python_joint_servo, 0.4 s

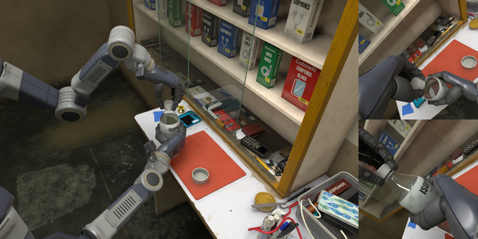R joints 33 22 -65 74 139 -15 -34, 572 45 101, 20 98 -2, 98 -20 6, 33, tips 16 24 122, 22 76 125, 5 70 123, -12 72 121, -27 80 108. L joints -7 53 -22 87 10 -101 21, 565 19 199, -1 -2 -100, -98 19 1, 19, tips 8 -33 125, 25 -62 127, 3 -70 126, -12 -74 122, -28 -76 109. Torso joints 498. Camera 263 -586 699, 38 67 -63, 87 -49 0
right.servo_j([0.583, 0.381, -1.139, 1.293, 2.430, -0.268, -0.585])
right.gripper.move(0.033)
right.move_thumb(0.016, 0.024, 0.122)
right.move_index(0.022, 0.076, 0.125)
right.move_middle(0.005, 0.070, 0.123)
right.move_ring(-0.012, 0.072, 0.121)
right.move_little(-0.027, 0.080, 0.108)
left.servo_j([-0.116, 0.924, -0.388, 1.526, 0.166, -1.768, 0.363])
left.gripper.move(0.019)
left.move_thumb(0.008, -0.033, 0.125)
left.move_index(0.025, -0.062, 0.127)
left.move_middle(0.003, -0.070, 0.126)
left.move_ring(-0.012, -0.074, 0.122)
left.move_little(-0.028, -0.076, 0.109)
torso.move(0.498)

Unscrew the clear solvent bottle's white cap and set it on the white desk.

right.servo_j([0.584, 0.358, -1.114, 1.298, 2.438, -0.264, -0.601])
right.gripper.move(0.018)
right.move_thumb(0.017, 0.061, 0.109)
right.move_index(0.021, 0.055, 0.121)
right.move_middle(0.005, 0.060, 0.118)
right.move_ring(-0.011, 0.067, 0.119)
right.move_little(-0.028, 0.075, 0.109)
left.servo_j([-0.144, 0.926, -0.401, 1.525, 0.062, -1.819, 0.496])
left.gripper.move(0.000)
left.move_thumb(0.031, -0.071, 0.108)
left.move_index(0.021, -0.048, 0.122)
left.move_middle(0.005, -0.047, 0.115)
left.move_ring(-0.012, -0.075, 0.122)
left.move_little(-0.027, -0.076, 0.109)
